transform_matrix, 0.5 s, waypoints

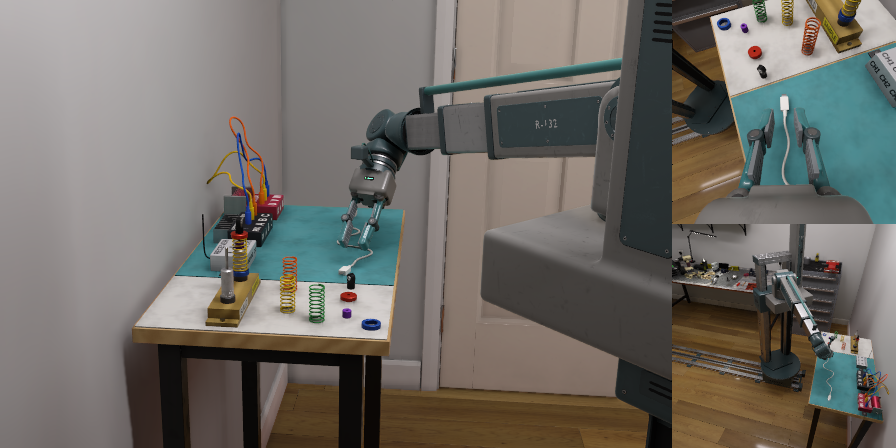R 621 38 51, -35 64 -68, 88 48 0, 26. Base. Camera -562 971 550, 76 -57 -30, -60 -80 1
matrix: -0.327 0.876 -0.353 0.621 0.600 0.482 0.639 0.038 0.730 -0.003 -0.683 0.051; gripper: 0.026
base: 0.000 0.000 0.000

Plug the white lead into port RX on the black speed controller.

matrix: -0.340 0.868 -0.361 0.607 0.589 0.496 0.638 0.065 0.733 0.004 -0.680 0.020
